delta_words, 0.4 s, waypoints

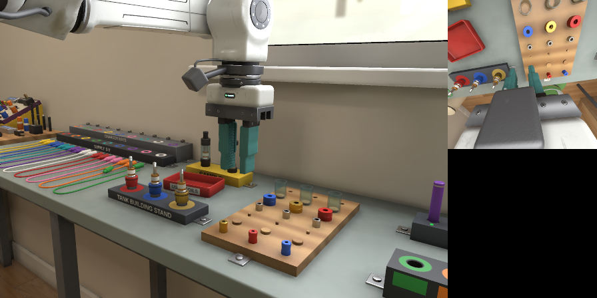R 24 147 538, 0 100 0, 80 0 -59, 26. Base. Camera 246, 0 23 97, 100 -2 0

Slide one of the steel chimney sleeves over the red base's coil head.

R right 38 down 51 away 10 tipaway 0 B500500500
